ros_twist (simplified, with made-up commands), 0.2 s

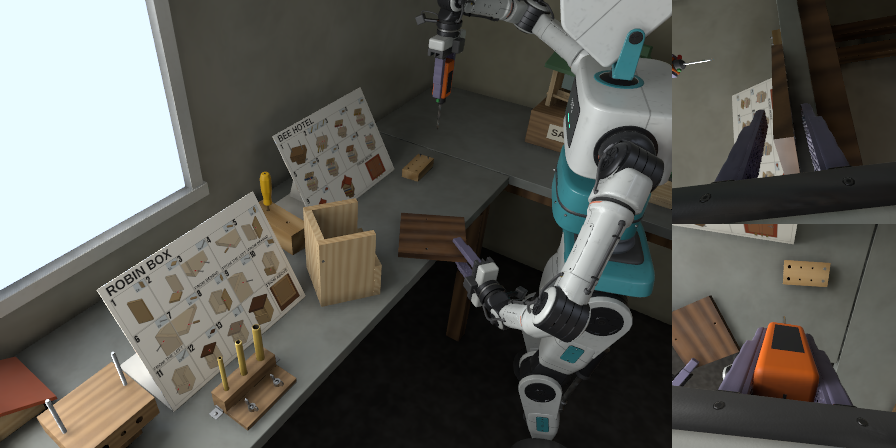R 473 -263 330, 0 0 -100, -36 -93 0, 42. L 350 57 9, 56 -83 0, 1 0 -100, 42. Base. Camera 330 1258 985, 24 -76 -61, -96 -29 -1

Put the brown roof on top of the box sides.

right_twist: {linear: {x: 0.000, y: 0.000, z: 0.000}, angular: {x: 0.00, y: 0.00, z: 0.00}}
right_gripper: {position: 0.032}
left_twist: {linear: {x: 0.017, y: -0.029, z: -0.001}, angular: {x: 0.00, y: 0.00, z: 0.00}}
left_gripper: {position: 0.042}
cmd_vel: {linear: {x: 0.000, y: 0.000}, angular: {z: 0.00}}
